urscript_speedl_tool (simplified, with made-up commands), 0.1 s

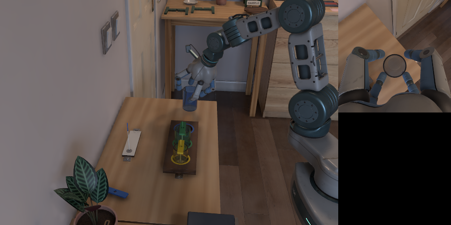R 86 632 1210, -33 88 33, 94 33 5, 71, tips 0 -45 157, 45 0 157, 0 45 157, -45 0 157. Base. Camera 714, 0 52 86, 100 0 0

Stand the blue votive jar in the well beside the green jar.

speedl(in_tool([-0.010, 0.009, 0.027, 0.03, 0.01, 0.01]), a=5)
rq_move(142)
set_thumb([0.000, 0.000, 0.000])
set_index([0.000, 0.000, 0.000])
set_middle([0.000, 0.000, 0.000])
set_ring([0.000, 0.000, 0.000])
set_base([0.000, 0.000, 0.00])
